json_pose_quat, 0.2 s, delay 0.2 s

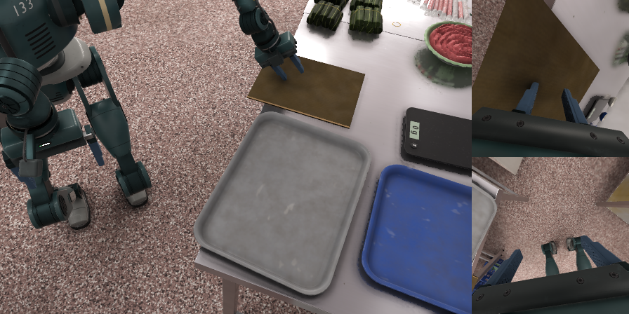R 479 44 236, 0 0 -100, 0 -100 0, 110. L 245 673 33, 27 52 -81, 38 72 58, 45. Camera 943 154 833, -51 25 -83, 42 91 2
{"right": {"position": [0.479, 0.044, 0.236], "rotation": [0.000, 1.000, 0.000, 0.000], "gripper": 0.110}, "left": {"position": [0.245, 0.673, 0.033], "rotation": [0.072, 0.229, 0.924, 0.298], "gripper": 0.045}}

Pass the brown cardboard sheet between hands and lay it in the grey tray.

{"right": {"position": [0.479, 0.044, 0.237]}, "left": {"position": [0.236, 0.647, 0.060], "rotation": [0.108, 0.260, 0.891, 0.357]}}
